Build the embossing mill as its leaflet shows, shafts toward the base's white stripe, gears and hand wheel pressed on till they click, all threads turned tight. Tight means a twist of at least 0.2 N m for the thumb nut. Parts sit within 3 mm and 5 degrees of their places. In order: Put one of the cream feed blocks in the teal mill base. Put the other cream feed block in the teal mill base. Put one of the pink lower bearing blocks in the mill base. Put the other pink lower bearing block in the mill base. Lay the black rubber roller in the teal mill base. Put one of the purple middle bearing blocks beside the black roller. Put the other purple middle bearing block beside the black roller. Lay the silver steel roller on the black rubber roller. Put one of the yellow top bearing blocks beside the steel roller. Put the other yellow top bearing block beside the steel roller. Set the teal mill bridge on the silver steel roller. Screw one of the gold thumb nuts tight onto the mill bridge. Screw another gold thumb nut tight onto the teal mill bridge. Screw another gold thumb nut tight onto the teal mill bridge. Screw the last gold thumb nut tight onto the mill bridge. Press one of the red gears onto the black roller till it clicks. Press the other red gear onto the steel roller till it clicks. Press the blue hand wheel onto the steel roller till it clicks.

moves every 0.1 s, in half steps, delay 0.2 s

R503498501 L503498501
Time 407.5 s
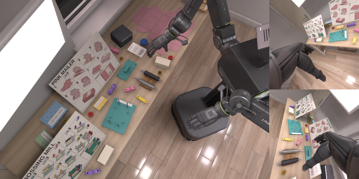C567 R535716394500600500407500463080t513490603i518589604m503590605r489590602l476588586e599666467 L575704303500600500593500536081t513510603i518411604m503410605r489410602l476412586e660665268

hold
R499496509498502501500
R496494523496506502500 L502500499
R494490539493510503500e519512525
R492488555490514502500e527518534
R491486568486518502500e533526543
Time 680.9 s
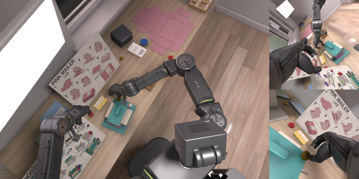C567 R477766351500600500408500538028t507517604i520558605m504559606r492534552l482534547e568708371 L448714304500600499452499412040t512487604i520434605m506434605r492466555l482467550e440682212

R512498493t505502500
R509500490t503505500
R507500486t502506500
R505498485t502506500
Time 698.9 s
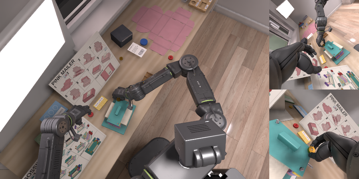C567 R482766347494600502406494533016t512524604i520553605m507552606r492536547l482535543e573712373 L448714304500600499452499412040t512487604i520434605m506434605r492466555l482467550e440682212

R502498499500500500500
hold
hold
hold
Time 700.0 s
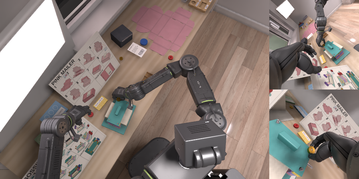C567 R482766347494600502406494533021t511521604i521555606m506554606r492536547l482535543e574712373 L448714304500600499452499412040t512487604i520434605m506434605r492466555l482467550e440682212

Rt502492500i500508500m500509500r500498502l500499501
Rt501494500i499506500m499507500r500498505l500498505
Rt500497500m499505499r500498505l500499503
Rt500501500r500500503l501498503
Rr500500502l501499503
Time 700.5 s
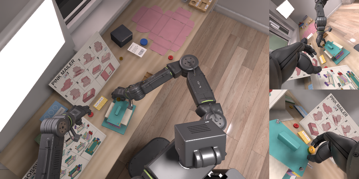C567 R482766347494600502406494533034t513515604i520562606m506561606r492534549l482534544e574712373 L448714304500600499452499412040t512487604i520434605m506434605r492466555l482467550e440682212

Rr500500502l500500503
hold
Rr500500502l500500501
hold
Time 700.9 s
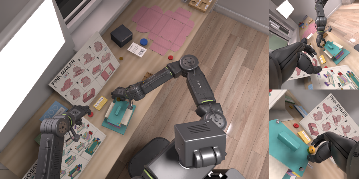C567 R482766347494600502406494533034t513516604i520562606m505563605r492533553l482533549e574712373 L448714304500600499452499412040t512487604i520434605m506434605r492466555l482467550e440682212

hold
R501490497500498500500
R501474497500494500500
R503470497500482500500
R503480497500466500500
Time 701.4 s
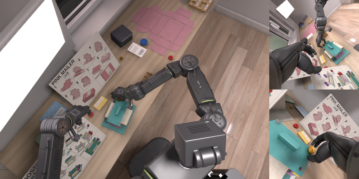C567 R482765347495600502406494532034t513516604i520562606m505563605r492533555l482533550e574712373 L448714304500600499452499412040t512487604i520434605m506434605r492466555l482467550e440682212

R502492499500456500500
R503498501500450500500
R503498501498450501500
R503498501499450503500e510486503
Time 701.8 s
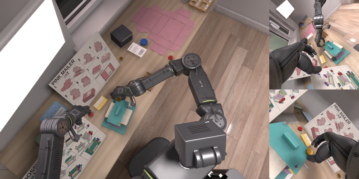C567 R482762346495600501401495512034t513516604i520562606m505563605r492533555l482533550e576709373 L448714304500600499452499412040t512487604i520434605m506434605r492466555l482467550e440682212

R502498499499450503500
R502498499500450500500
R502498499500450500500
R500498500500450500500
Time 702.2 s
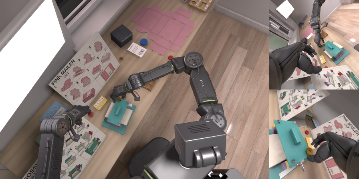C567 R482762346494600499402494481034t513516604i520562606m505563605r492533555l482533550e578707374 L448714304500600499452499412040t512487604i520434605m506434605r492466555l482467550e440682212

R502498499498450501500
R502498499500448500500
R502498499500448500500
R502498499501448502500
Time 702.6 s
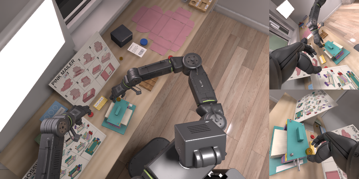C567 R482762347495600497412494453034t513516604i520562606m505563605r492533555l482533550e576709373 L448714304500600499452499412040t512487604i520434605m506434605r492466555l482467550e440682212

R502500499499452503500
R502500499498456501500
R502498499500468500500
hold
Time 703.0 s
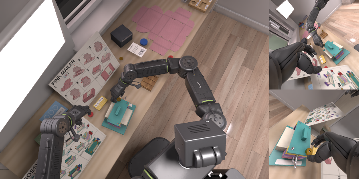C567 R482762347496600495431494428034t513516604i520562606m505563605r492533555l482533550e572714372 L448714304500600499452499412040t512487604i520434605m506434605r492466555l482467550e440682212

hold
hold
R504500500500500500500
hold
hold
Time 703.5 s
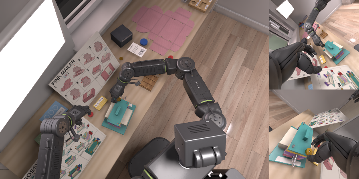C567 R482762346496600495439494421034t513516604i520562606m505563605r492533555l482533550e569715371 L448714304500600499452499412040t512487604i520434605m506434605r492466555l482467550e440682212

R502498499
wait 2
R504508500
R504516500e502504499
R504522500e497506499
R504522500
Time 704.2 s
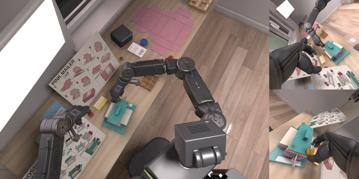C567 R482762346496600495439494421034t513516604i520562606m505563605r492533555l482533550e569716371 L448714304500600499452499412040t512487604i520434605m506434605r492466555l482467550e440682212

hold
hold
R502502499
hold
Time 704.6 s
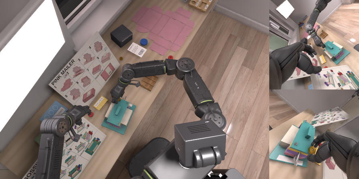C567 R482766347496600495439494421034t513516604i520562606m505563605r492533555l482533550e570717371 L448714304500600499452499412040t512487604i520434605m506434605r492466555l482467550e440682212

hold
Rt500502500i500496499m500498500
R504498498t500504500i500494499m500495500
Rt500504500
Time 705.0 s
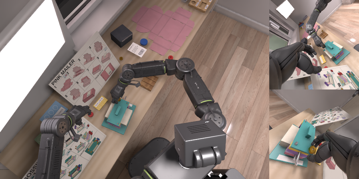C567 R482767347496600495439494421034t513516604i520562606m505563605r492533555l482533550e569717371 L448714304500600499452499412040t512487604i520434605m506434605r492466555l482467550e440682212

Rt500504500i500496500m500495500
Rt500504500i500497500m500495500
Ri500502500m500498500
Rt500504500i500502500m500501500
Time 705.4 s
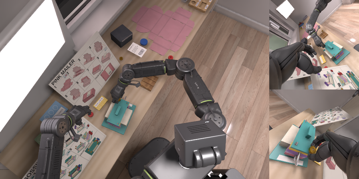C567 R482767347496600495439494421024t513521604i520557605m505558605r492533555l482533550e570717371 L448714304500600499452499412040t512487604i520434605m506434605r492466555l482467550e440682212

Rt500504500
Rt500502500
Rt500509498i499495499m500493498r500500499
Rt501515495i499492498m499489496r500500497l501500498
